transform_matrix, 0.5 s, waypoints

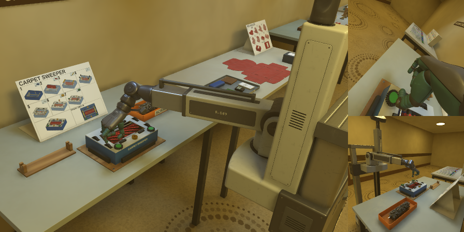R 623 280 118, 1 7 -100, 9 99 7, 27, tips 16 16 107, 16 80 107, 7 36 86, -8 32 78, -18 32 70. Base. Camera -285 1101 912, 52 -71 -48, -78 -62 8
matrix: -0.996 0.091 0.006 0.623 0.091 0.994 0.067 0.280 0.000 0.067 -0.998 0.118; gripper: 0.027; thumb: 0.016 0.016 0.107; index: 0.016 0.080 0.107; middle: 0.007 0.036 0.086; ring: -0.008 0.032 0.078; little: -0.018 0.032 0.070
base: 0.000 0.000 0.000

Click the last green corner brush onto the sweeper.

matrix: -0.839 0.543 0.013 0.605 0.543 0.838 0.045 0.327 0.014 0.045 -0.999 0.159; gripper: 0.050; thumb: 0.017 0.000 0.122; index: 0.015 0.095 0.122; middle: 0.007 0.036 0.087; little: -0.018 0.033 0.070
